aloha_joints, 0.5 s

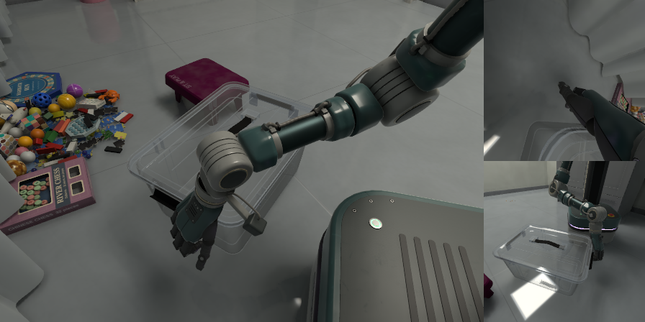R joints 9 22 -41 92 14 -69 -9, 413 -90 131, -13 -41 -90, 66 64 -38, 0, tips 65 96 80, 23 80 105, 5 84 111, -13 78 105, -31 69 91. Torso joints 210. Camera 275 211 666, 18 -68 -71, -97 -25 0
[0.165, 0.383, -0.721, 1.607, 0.245, -1.212, -0.158, 0.00, 0.065, 0.096, 0.080, 0.023, 0.080, 0.105, 0.005, 0.084, 0.111, -0.013, 0.078, 0.105, -0.031, 0.069, 0.091, 0.210]

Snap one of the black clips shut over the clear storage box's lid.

[0.171, 0.382, -0.720, 1.631, 0.246, -1.241, -0.154, 0.00, 0.065, 0.096, 0.079, 0.023, 0.080, 0.105, 0.005, 0.084, 0.111, -0.013, 0.078, 0.105, -0.031, 0.069, 0.091, 0.210]
